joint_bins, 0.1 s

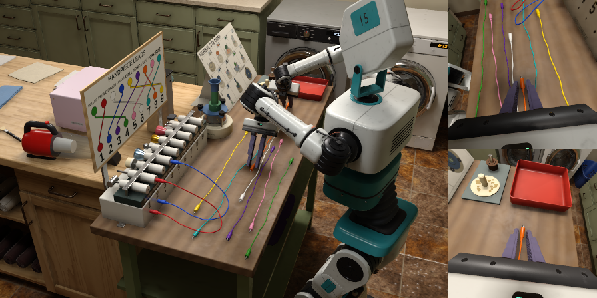R joints 105 35 -124 81 -106 83 -60, 583 -381 18, 19 -55 -82, -95 -32 0, 21. L joints 107 -3 -124 77 -66 97 -4, 423 108 18, -17 55 -82, 95 31 0, 21. Torso joints 359. Base. Camera -478 1401 1119, 52 -65 -55, -78 -63 0

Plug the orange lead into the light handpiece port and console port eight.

128 128 128 128 128 128 128 0 128 128 128 128 128 128 128 0 128 128 128 128
